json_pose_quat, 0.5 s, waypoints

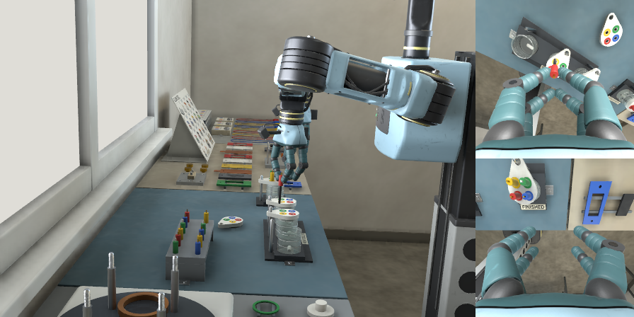R 320 -357 971, 0 0 -100, 9 -100 0, 55, tips 18 -35 131, 19 35 131, -19 36 131, -19 -35 131. L 344 47 975, 1 1 -100, 57 -82 0, 7, tips 19 11 131, 19 -13 131, -19 -6 129, -19 7 129. Base. Camera 325 1374 1313, 11 -97 -22, -99 -12 3
{"right": {"position": [0.320, -0.357, 0.971], "rotation": [0.001, -0.999, -0.047, 0.000], "gripper": 0.055, "thumb": [0.018, -0.035, 0.131], "index": [0.019, 0.035, 0.131], "middle": [-0.019, 0.036, 0.131], "ring": [-0.019, -0.035, 0.131]}, "left": {"position": [0.344, 0.047, 0.975], "rotation": [0.002, -0.955, -0.298, -0.007], "gripper": 0.007, "thumb": [0.019, 0.011, 0.131], "index": [0.019, -0.013, 0.131], "middle": [-0.019, -0.006, 0.129], "ring": [-0.019, 0.007, 0.129]}, "base": [0.000, 0.000, 0.000]}

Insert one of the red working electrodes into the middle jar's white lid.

{"right": {"index": [0.019, 0.036, 0.131], "ring": [-0.019, -0.036, 0.131]}, "left": {"position": [0.310, 0.033, 0.954], "rotation": [0.000, -0.955, -0.298, -0.001], "gripper": 0.000, "thumb": [0.019, 0.006, 0.129], "index": [0.019, -0.003, 0.128], "middle": [-0.019, -0.004, 0.128], "ring": [-0.019, 0.005, 0.128]}}
